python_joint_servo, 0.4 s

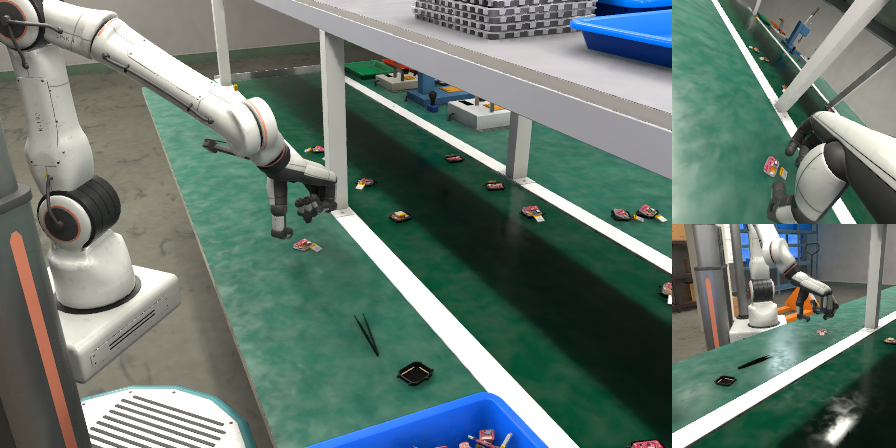R joints 78 -9 130 30 61 -112, 275 -352 799, 3 -1 -100, 98 -18 3, 28, tips 23 31 159, 24 100 156, 9 62 105, -14 57 94, -30 56 85. Torso joints 290. Camera -763 -921 1363, 82 38 -43, 41 -91 -3
arm.servo_j([1.363, -0.159, 2.277, 0.530, 1.068, -1.959])
arm.gripper.move(0.028)
arm.move_thumb(0.023, 0.031, 0.159)
arm.move_index(0.024, 0.100, 0.156)
arm.move_middle(0.009, 0.062, 0.105)
arm.move_ring(-0.014, 0.057, 0.094)
arm.move_little(-0.030, 0.056, 0.085)
torso.move(0.290)

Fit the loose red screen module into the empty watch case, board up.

arm.servo_j([1.327, -0.106, 2.309, 0.627, 0.974, -1.996])
arm.move_thumb(0.023, 0.032, 0.155)
arm.move_index(0.023, 0.101, 0.156)
arm.move_middle(0.010, 0.062, 0.105)
arm.move_ring(-0.014, 0.058, 0.093)
arm.move_little(-0.029, 0.056, 0.085)
